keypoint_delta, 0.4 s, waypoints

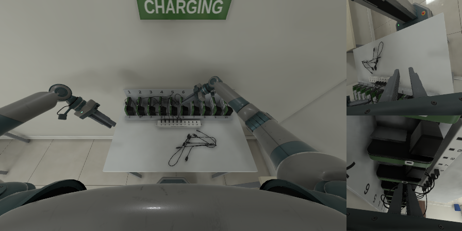R 80 669 567, -71 71 1, -1 0 -100, 11. L -352 582 326, 55 82 -15, -83 55 0, 27. Base. Head 0 56. Camera 803, 0 83 56, 100 0 0

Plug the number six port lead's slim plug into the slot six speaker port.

R500510499500500490500500511 B500500500
